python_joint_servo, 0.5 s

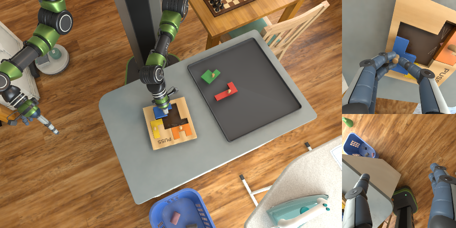R joints 23 19 86 47 -88 87, 639 -355 189, 33 -2 -94, -34 -93 -10, 126, tips 0 -75 146, 12 74 147, -12 74 147. L joints -15 1 93 -26 -67 -132, 513 144 70, -4 -3 -100, 88 47 -5, 2, tips 0 6 144, 12 -15 148, -12 -12 147. Torso joints 824. Base. Camera 889 235 1110, -31 -5 -95, -1 100 -4
right.servo_j([0.403, 0.328, 1.498, 0.814, -1.532, 1.510])
right.gripper.move(0.126)
right.move_thumb(0.000, -0.075, 0.146)
right.move_index(0.012, 0.074, 0.147)
right.move_middle(-0.012, 0.074, 0.147)
left.servo_j([-0.265, 0.024, 1.615, -0.462, -1.170, -2.296])
left.gripper.move(0.002)
left.move_thumb(0.000, 0.006, 0.144)
left.move_index(0.012, -0.015, 0.148)
left.move_middle(-0.012, -0.012, 0.147)
torso.move(0.824)
base.move(0.000, 0.000, 0.000)

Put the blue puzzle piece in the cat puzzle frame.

left.servo_j([-0.265, 0.032, 1.577, -0.461, -1.151, -2.286])
left.gripper.move(0.000)
left.move_thumb(0.000, 0.001, 0.142)
left.move_index(0.012, -0.009, 0.146)
left.move_middle(-0.012, -0.007, 0.145)
